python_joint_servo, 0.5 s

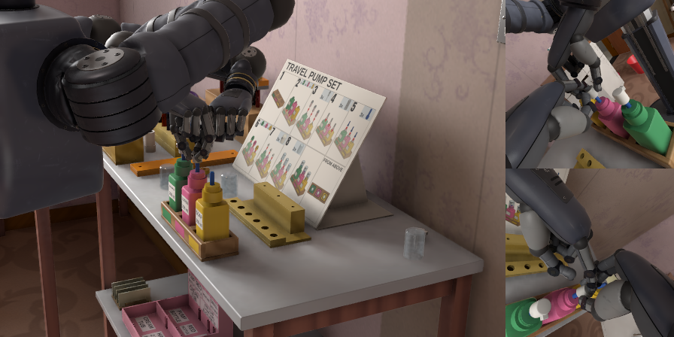R joints 107 -5 -106 108 -81 115 -10, 368 -17 984, 0 -19 -98, 45 -88 17, 9, tips 15 34 124, 24 60 126, 6 56 126, -11 44 56, -22 42 51. L joints 84 19 -95 71 147 -91 -99, 432 1 964, -33 -20 -92, 78 49 -39, 0, tips 33 -78 95, 30 -117 118, 5 -41 64, -10 -38 59, -22 -37 55. Torso joints 679. Base. Camera -430 -1013 1413, 65 68 -34, 73 -68 1
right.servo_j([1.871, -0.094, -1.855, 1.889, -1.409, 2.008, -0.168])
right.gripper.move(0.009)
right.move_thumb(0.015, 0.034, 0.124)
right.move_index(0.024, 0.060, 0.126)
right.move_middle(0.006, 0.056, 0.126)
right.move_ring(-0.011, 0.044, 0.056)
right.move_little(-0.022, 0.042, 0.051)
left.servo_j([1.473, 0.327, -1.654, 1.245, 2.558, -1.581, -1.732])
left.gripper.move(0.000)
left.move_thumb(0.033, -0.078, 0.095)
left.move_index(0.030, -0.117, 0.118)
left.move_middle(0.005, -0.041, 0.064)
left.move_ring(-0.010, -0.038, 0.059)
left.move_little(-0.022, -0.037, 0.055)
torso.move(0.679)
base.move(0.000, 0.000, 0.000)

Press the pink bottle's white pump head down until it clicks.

right.servo_j([1.869, -0.087, -1.856, 1.890, -1.412, 2.002, -0.176])
right.gripper.move(0.000)
right.move_thumb(0.018, 0.042, 0.122)
right.move_index(0.022, 0.053, 0.123)
right.move_middle(0.007, 0.055, 0.125)
right.move_ring(-0.011, 0.044, 0.055)
left.servo_j([1.466, 0.326, -1.648, 1.240, 2.538, -1.583, -1.733])
left.move_index(0.029, -0.105, 0.122)
left.move_little(-0.022, -0.038, 0.055)
torso.move(0.673)
